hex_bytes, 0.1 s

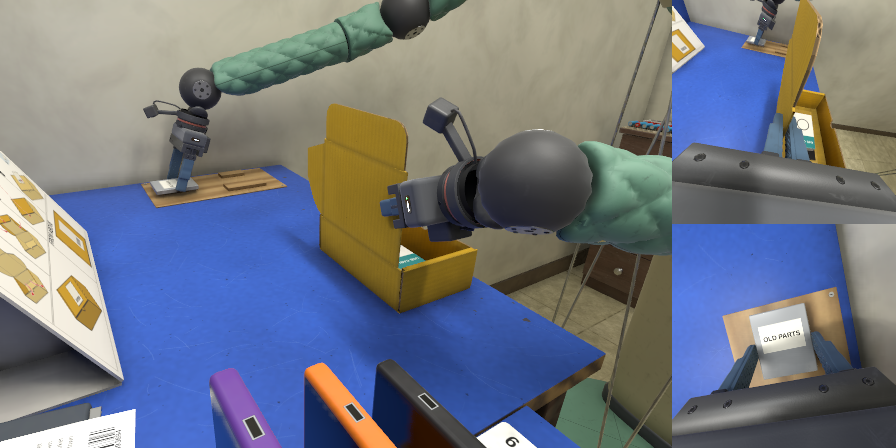R -349 317 949, -29 94 -18, -52 0 85, 74. L 80 201 521, -43 43 79, 88 1 48, 6. Base. Camera 1145, 1 40 92, 100 -3 0

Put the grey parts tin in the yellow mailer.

82F7BD6E68008008005BC7FC7FB800800800800FFE800800800
